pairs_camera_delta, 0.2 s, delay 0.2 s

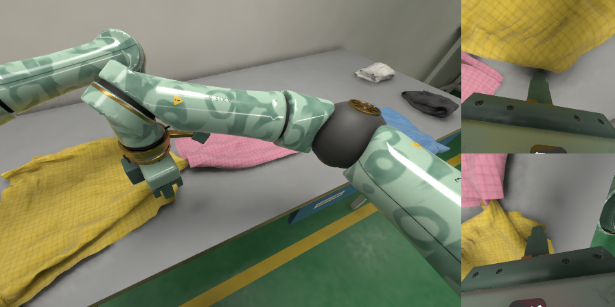R -128 77 384, -2 68 73, 56 61 -56, 0. L -218 -65 534, -2 63 78, -81 -47 36, 0. Base. Head 0 48. Camera 515, 0 -67 -74

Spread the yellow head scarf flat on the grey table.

R: position x=+1 y=+5 z=+6 | L: position x=-5 y=+5 z=-5 | base forward=+0 left=+0 turn_left=+0.0
